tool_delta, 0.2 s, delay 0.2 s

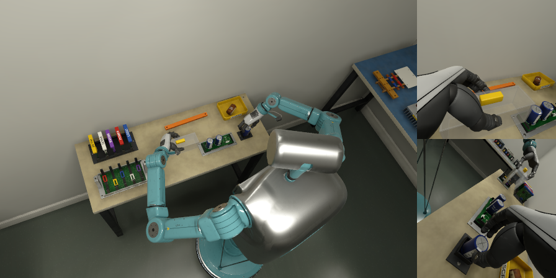R 375 1458 830, 0 100 0, -92 0 -40, 42, tips 15 19 125, 24 75 126, 6 76 125. L 14 1364 674, 65 71 28, 39 -1 -92, 50, tips 14 -15 124, 20 -80 125, 3 -80 125. Base. Camera 1536, 10 88 46, 99 -11 0

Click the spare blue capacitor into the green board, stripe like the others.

R500500519500500500486t500507500i500490500m500492500 L500500500500500500485t503462489i500526494m501514497 B500500500
